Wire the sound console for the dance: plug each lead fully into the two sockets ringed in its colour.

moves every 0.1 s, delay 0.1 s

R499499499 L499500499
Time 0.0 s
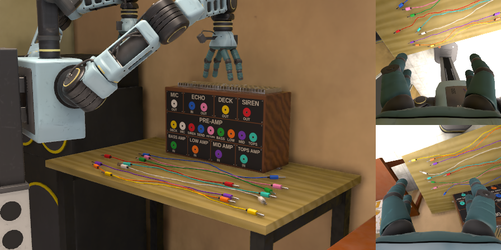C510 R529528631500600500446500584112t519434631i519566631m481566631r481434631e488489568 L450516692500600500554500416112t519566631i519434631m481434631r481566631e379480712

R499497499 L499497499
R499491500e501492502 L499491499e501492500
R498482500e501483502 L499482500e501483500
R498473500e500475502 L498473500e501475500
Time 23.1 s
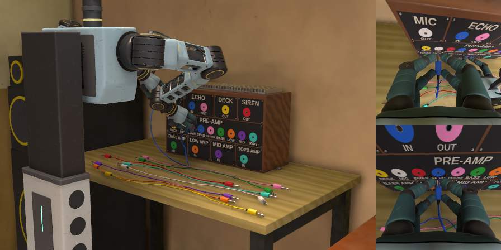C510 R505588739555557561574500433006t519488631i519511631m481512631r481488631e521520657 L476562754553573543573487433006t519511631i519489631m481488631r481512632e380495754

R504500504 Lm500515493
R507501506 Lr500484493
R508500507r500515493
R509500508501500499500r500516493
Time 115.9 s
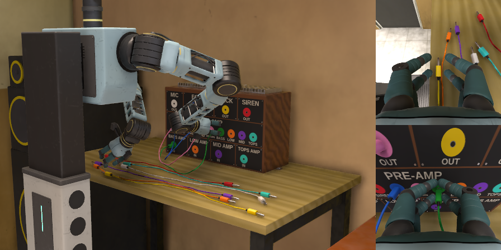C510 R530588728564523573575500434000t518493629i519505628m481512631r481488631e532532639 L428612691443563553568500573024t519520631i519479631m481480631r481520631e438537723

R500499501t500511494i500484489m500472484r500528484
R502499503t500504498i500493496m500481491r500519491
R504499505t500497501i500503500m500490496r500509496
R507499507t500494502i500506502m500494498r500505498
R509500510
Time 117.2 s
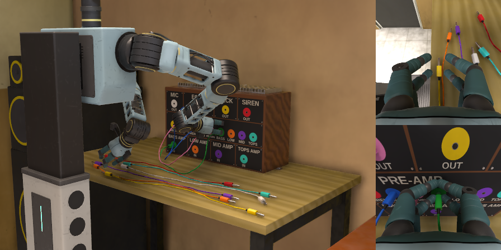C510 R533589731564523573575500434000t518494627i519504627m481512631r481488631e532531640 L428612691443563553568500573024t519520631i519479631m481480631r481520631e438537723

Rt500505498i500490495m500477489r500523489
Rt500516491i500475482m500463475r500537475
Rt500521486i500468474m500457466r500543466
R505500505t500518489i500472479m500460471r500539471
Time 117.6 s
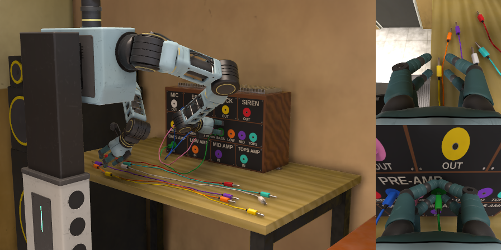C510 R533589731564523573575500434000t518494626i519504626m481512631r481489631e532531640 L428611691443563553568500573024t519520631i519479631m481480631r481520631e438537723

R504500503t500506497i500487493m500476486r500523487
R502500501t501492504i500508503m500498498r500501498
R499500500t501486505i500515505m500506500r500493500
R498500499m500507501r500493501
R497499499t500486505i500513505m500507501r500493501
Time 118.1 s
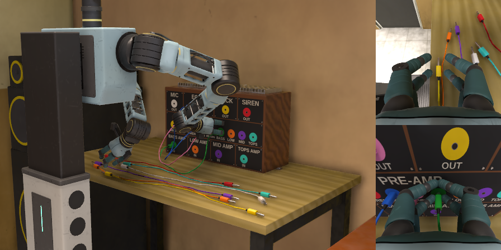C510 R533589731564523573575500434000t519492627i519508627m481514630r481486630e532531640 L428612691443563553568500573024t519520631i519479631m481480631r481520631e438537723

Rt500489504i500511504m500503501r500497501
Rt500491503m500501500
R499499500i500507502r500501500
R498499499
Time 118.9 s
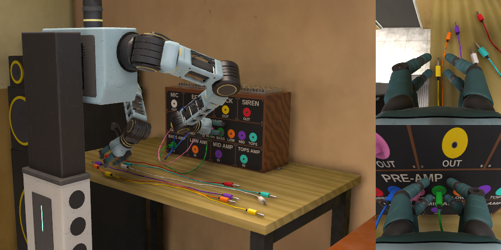C510 R531589729564522573575500434030t519477632i519523632m481519631r481481631e532532639 L429612691443563553568500573024t519520631i519479631m481480631r481520631e438537723

R490500490502500498500t500508499i500492499m500495500r500505500
R494500494
Rt500506500i500494500m500495500r500505500
R498499499t500506500i500494500m500495500r500505500
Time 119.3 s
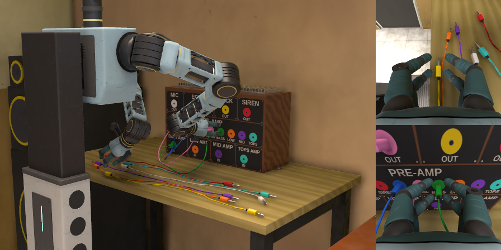C510 R528589725565519574575500434017t519483631i519517631m481516631r481484631e532533638 L428612691443563553568500573024t519520631i519479631m481480631r481520631e438537723

Rt500506500i500494500m500495500r500505500
Rt500506500i500494500m500495500r500505500
Rt500506500i500494500m500495500r500505500
Rt500506500i500494500m500495500r500505500
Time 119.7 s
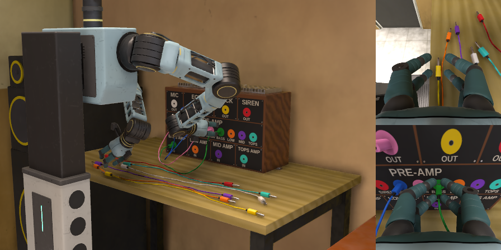C510 R527589725565519574575500434004t519490631i519511631m481511631r481490631e532533638 L428612691443563553568500573024t519520631i519479631m481480631r481520631e438537723

Rt500504499i500495498m500495498r500505498
Rt500513493i500480489m500479489r500521489
Rt500523485i500466476m500464476r500535476
Rt500529479i500458464m500457464r500543464
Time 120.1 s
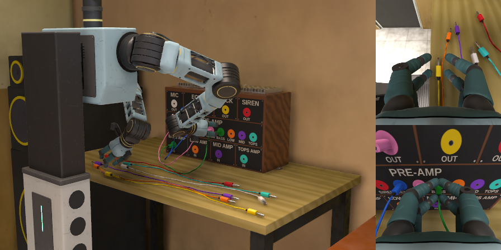C510 R527589725565519574575500434000t519496631i519506631m481509631r481492631e532533638 L428612691443563553568500573024t519520631i519479631m481480631r481520631e438537723

Rr500542463
Rm500458464r500542464
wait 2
R500500501
R502500503
R504500505
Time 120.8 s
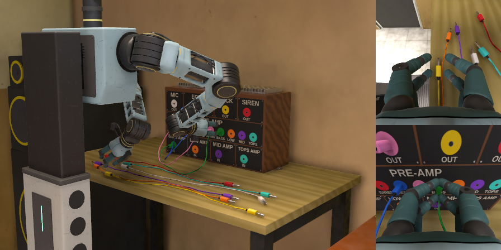C510 R527588725565519574575500434000t519497630i519506631m481507631r481494631e532533638 L428612691443563553568500573024t519520631i519479631m481480631r481520631e438537723

R507500508
R510501510
R512501512
R512501513
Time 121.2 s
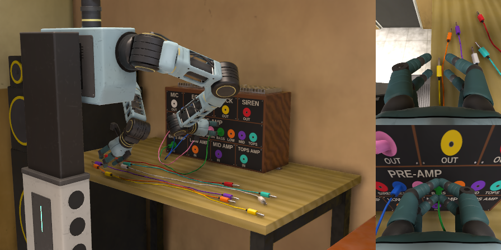C510 R528588726565520574575500434000t519497630i519506631m481507631r481494631e532533638 L428612691443563553568500573024t519520631i519479631m481480631r481520631e438537723

R512501512
R512501512
hold
hold
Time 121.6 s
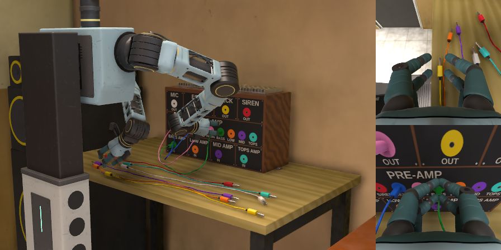C510 R529588727564520574575500434000t519497630i519506631m481507631r481494631e532533638 L428611690443563553568499573024t519520631i519479631m481480631r481520631e438537723

hold
R509501509t500526481i500460466m500460467r500540466
R507501507t500515490i500473481m500472481r500527481e499498503
R504501503t500495499i500498496m500497496r500503496
R501501500t500484501i500513500m500512500r500487500
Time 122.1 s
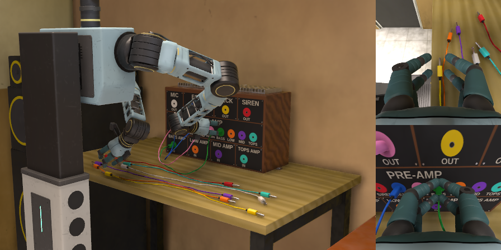C510 R529588727564521574575500434000t519497630i519506631m481507631r481494631e532532638 L428611690443563553568500573024t519520631i519479631m481480631r481520631e438537723

R499501499t500485502i500515501m500514501r500486501
R497500497i500513502m500515502r500485502
R494497494499500501500m500508501r500492501
R493494491497500503500m500502501r500498501
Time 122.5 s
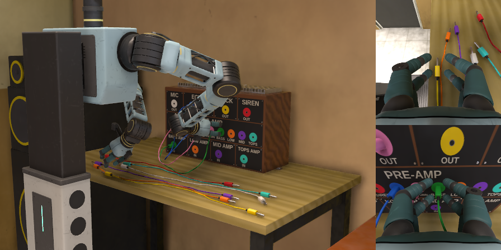C510 R530589727565520574575500434020t519481631i519517631m481519631r481481631e532532639 L429612692443563553568500573024t519520631i519479631m481480631r481520631e438537723

R494491487493502507500m500499500r500501500
R496489480490504509500r500502500
R504490468489509511500m500499500
R514493456490513510500
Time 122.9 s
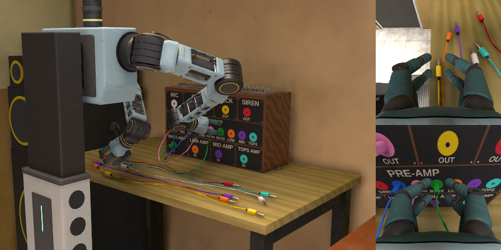C510 R528587723565529571574501433024t519480631i519520631m481521631r481479631e534529636 L428612691443563553568500573024t519520631i519479631m481480631r481520631e438537723

R523496447491518509500
R528498442493520509500
R530500439493522509500
R529501438494522508500
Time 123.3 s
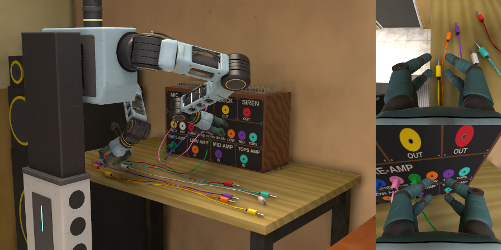C510 R534585707571543555561501421024t519480631i519520631m481520631r481480631e539526625 L428612691443563553568500573024t519520631i519479631m481480631r481520631e438537723

R524504437496523507500
R518507436497524505500
R511510435498525503500
R506512434499526501500
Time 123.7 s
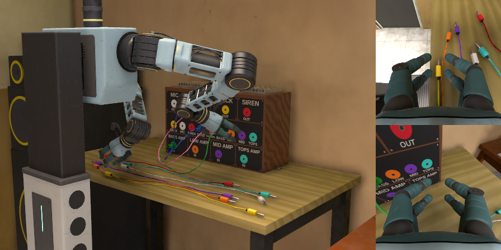C510 R543587685578553534539501408024t519480631i519520631m481520631r481480631e541524612 L428612691443563553568500573024t519520631i519479631m481480631r481520631e438537723

R503513433499526501500
R502514433499526501500
R503514432499526501500e496504475
R503514432499526500500e496502475
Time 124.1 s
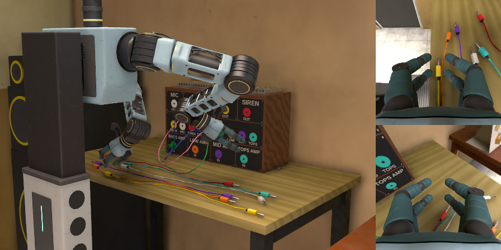C510 R546591662583555510511501401024t519480631i519520631m481520631r481480631e540526603 L428612691443563553568500573024t519520631i519479631m481480631r481520631e438537723

R503514432500526500500
R502514433500526500500
R502514433500526501500
R502514433499526501500
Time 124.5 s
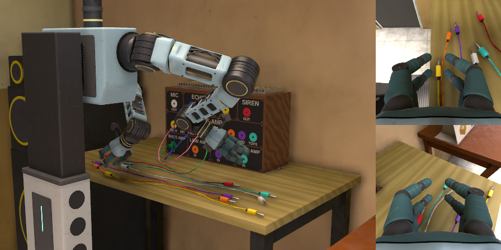C510 R547596639582556486482501402024t519480631i519520631m481520631r481480631e539527593 L428612691443563553568500573024t519520631i519479631m481480631r481520631e438537723

R502514434499526501500
R502515435500525500500
R502517439500523500500
R502520442500522500500
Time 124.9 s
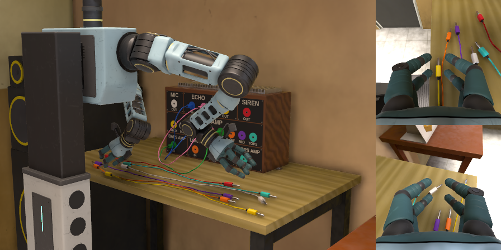C510 R548600619575557465457500410024t519480631i519520631m481520631r481480631e536525582 L428612691443563553568500573024t519520631i519479631m481480631r481520631e438537723

R501521448500520501500
R501520454500518501500
R500517467500513501500
R500512480
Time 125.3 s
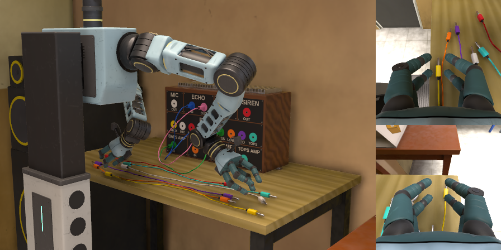C510 R549608598562557446434500425024t519480631i519520631m481520631r481480631e533524576 L428612691443563553568500573024t519520631i519479631m481480631r481520631e438537723

R499507491500503500500
hold
hold
hold
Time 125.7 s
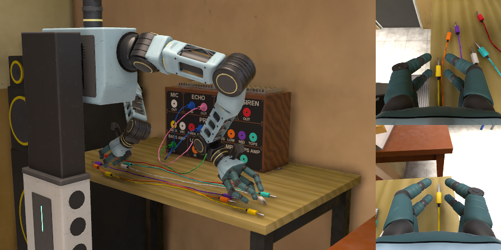C510 R549612592558557442430500429024t519480631i519520631m481520631r481480631e533524575 L428612691443563553568500573024t519520631i519479631m481480631r481520631e438537723

R499505500 L498505500
R499510500500501500500 L498511501
R498517500 L498518501
R498520500 L499522501
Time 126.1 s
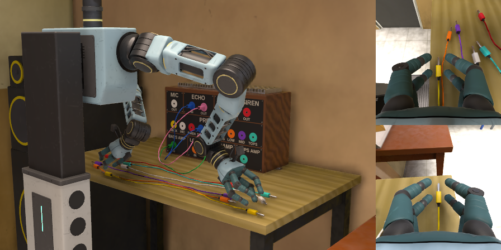C510 R549614592558557442429500429024t519480631i519520631m481520631r481480631e533525576 L428614691443563553568500573024t519520631i519479631m481480631r481520631e438537723

R498518500501501500500 L499519500
R498513500t500506500i500495500m500495500r500505500 L499514500t500494500i500504500m500506500r500494500
R499507500 L499508500
Rt500506500i500495500m500495500r500505500 Lt500494500i500505500m500506500r500494500
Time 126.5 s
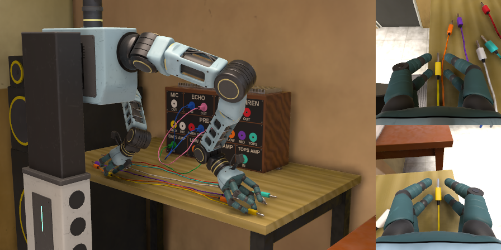C510 R549620592557558441428500430019t519483632i519518631m481518631r481482631e534528580 L428620691443563553568500573020t519517631i519481631m481482631r481518631e437541720

R499501500t500506500i500495500m500495500r500505500 L498502500t500494500i500505501m500506500r500494500
Rt500506500i500495500m500495500r500505500 Lt500494500i500504500m500506500r500494500
Rt500506500i500495500m500494500r500505500 Lt500494500i500505500m500501500r500499500
R499500501t500506500i500495500m500499500r500501500 L499500500t500494500i500506500
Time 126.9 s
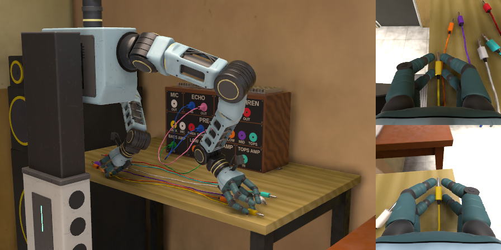C510 R549621592557558441428500430006t519490632i519512631m481515632r481487632e534529580 L428621691443563553568500573008t519510631i519486631m481487632r481514632e437541720

R498496502t500505499i500495500m500499499 L501496499t500494500m500500499
R496491505500499500500t500496499i500501500m500496499r500502499 L503491498t500504500i500501500m500502499r500497499
R494484512500498500500r500503499 L506483500500502500500i500499500m500503499r500496499
R492478521499496501500m500495499 L507477505499506500500m500504499
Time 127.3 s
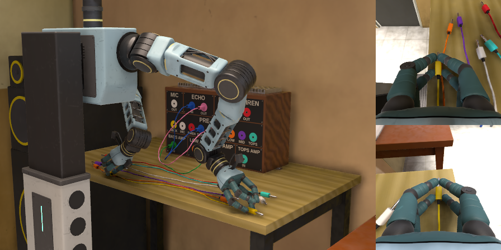C510 R549620593557558442428500430000t519494631i519509631m481515632r481487632e534528580 L429620691443563553568500573000t519506632i519490631m481486632r481514632e437541720

R492476537499492502500m500495499r500504499e507496512 L508472518499512500500i500499500r500496499
R492476550499488503500 L509469531498518500500m500505499r500495499
R493476560498485503500m500495498 L510469541498522500500
R493476563498484503500m500494498r500505498 L511470544498524500500m500505498r500495498e497457524
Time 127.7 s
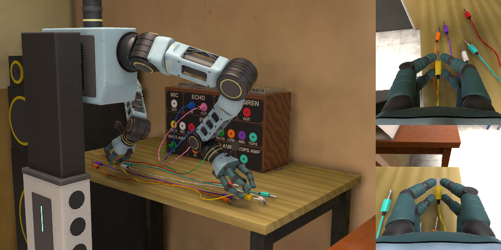C510 R546612604560559446434498425006t519489631i519511631m481513632r481487632e535527583 L432611696450564558576501565006t519511631i519489631m481486632r481513632e438534724

R491475563498482503500 L514474544499524500500m500506498r500495498e497457519
R489474562499481502500m500494498r500506498 L518478542500524500500r500494498e497460514
R485473560500479500500 L521483541501524500500m500506498r500494498e495463513
R483472558500477499500m500493497 L523485541501525500500m500507497r500494497e493468511
